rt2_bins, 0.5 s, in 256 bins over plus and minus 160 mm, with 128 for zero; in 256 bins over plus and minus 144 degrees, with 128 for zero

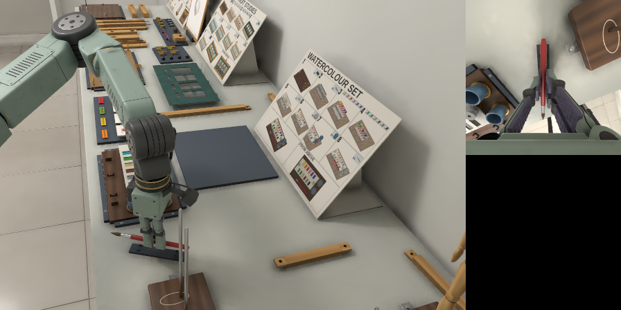R 527 -187 49, 0 0 -100, -70 -72 0, 9. Base. Camera 307 -718 667, 49 65 -58, 83 -56 7

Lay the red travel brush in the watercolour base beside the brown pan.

0 126 207 153 128 128 106 241 128 128 128
